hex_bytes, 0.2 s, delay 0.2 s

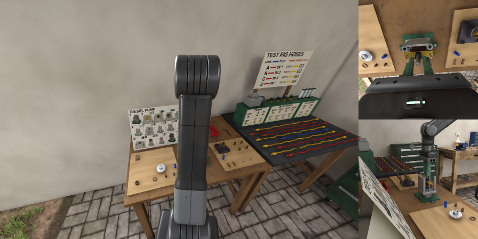R 121 556 560, 0 100 0, 97 0 25, 23. Base. Camera 700, 0 55 84, 100 0 0

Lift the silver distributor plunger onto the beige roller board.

800800800800800800FFF800800800
